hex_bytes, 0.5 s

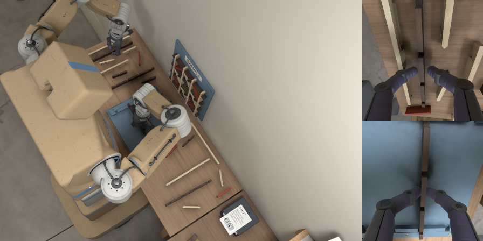R -23 1545 578, -6 100 0, -84 -5 -54, 2, tips 0 -8 145, 0 10 146. L -179 1557 962, -21 98 -1, 53 11 -84, 14, tips 0 16 146, 0 -15 146. Base. Camera 2444, 10 93 36, 99 -10 0

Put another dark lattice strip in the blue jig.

7F28078217FD858805FFF8008008008008008007FD7F582A800800800E28800800800800800800800800800
